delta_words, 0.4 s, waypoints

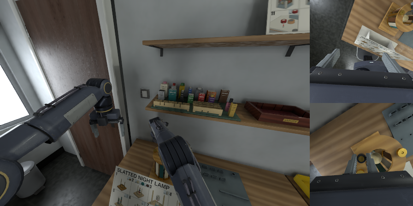R 43 591 566, 18 97 19, 74 -1 -67, 23. L -210 331 381, 0 100 0, 100 0 5, 110. Base. Camera 1591, 0 41 91, 100 0 0

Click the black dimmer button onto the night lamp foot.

R left 81 down 26 near 4 cw 6 close 8 L right 0 B500500500
